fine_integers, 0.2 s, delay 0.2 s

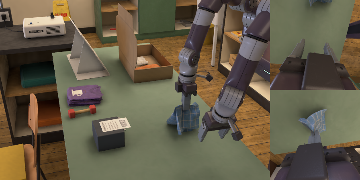R 451 -14 116, 0 -1 -100, -1 -100 1, 3. L 447 223 132, 1 -40 -91, -100 0 -1, 69. Base. Camera 926 1085 815, -20 -86 -47, -97 23 -1
45087,-1356,11593,31350,-204,-24,269,44749,22276,13232,19896,-20021,4289,6854,0,0,0

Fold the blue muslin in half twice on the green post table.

44820,-468,13416,31340,-157,-50,531,44750,22284,13234,19899,-20021,4289,6854,-20,-1,0
